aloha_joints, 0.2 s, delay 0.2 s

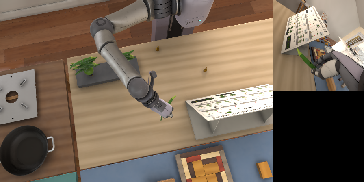R joints 121 71 68 96 -61 -60 -23, 510 -231 202, -1 9 -100, 71 70 6, 6, tips 13 28 104, 19 46 106, 5 47 105, -9 36 48. Torso joints 710. Base. Camera 699 -352 1109, -31 3 -95, 19 98 -3
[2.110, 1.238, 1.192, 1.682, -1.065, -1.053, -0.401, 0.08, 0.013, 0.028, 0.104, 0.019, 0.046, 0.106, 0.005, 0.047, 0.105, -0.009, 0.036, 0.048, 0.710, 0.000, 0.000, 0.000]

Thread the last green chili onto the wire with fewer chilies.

[2.114, 1.243, 1.192, 1.690, -1.068, -1.055, -0.395, 0.00, 0.014, 0.043, 0.100, 0.018, 0.038, 0.103, 0.004, 0.042, 0.102, -0.009, 0.035, 0.048, 0.710, -0.003, 0.000, 0.000]
